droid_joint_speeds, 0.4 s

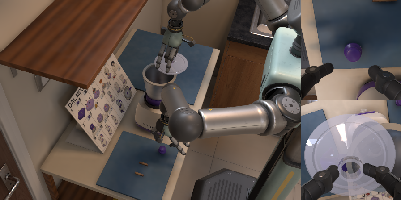R joints 136 8 -118 93 -69 44 93, 513 -23 368, 0 -1 -100, 21 98 -1, 28, tips 0 -24 144, 23 78 145, 0 22 146, -23 77 145. L joints 107 40 -125 118 -62 0 -23, 451 207 91, 1 -1 -100, 99 -12 1, 47, tips 0 33 145, 23 -99 132, 0 -32 147, -23 -99 132. Torso joints 814. Base. Camera 289 1053 1291, 18 -65 -74, -95 -32 5

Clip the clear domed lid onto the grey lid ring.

[-0.04, -0.05, 0.03, -0.02, 0.01, -0.02, 0.05, 0.89, 0.000, 0.000, 0.000, 0.000, 0.000, 0.000, 0.000, 0.000, 0.000, 0.000, 0.000, 0.000, 0.00, 0.01, 0.00, 0.00, 0.00, 0.00, -0.01, 0.62, 0.000, 0.000, 0.000, 0.000, 0.000, 0.000, 0.000, 0.000, 0.000, 0.000, 0.000, 0.000, -0.001, 0.000, 0.000, 0.000]
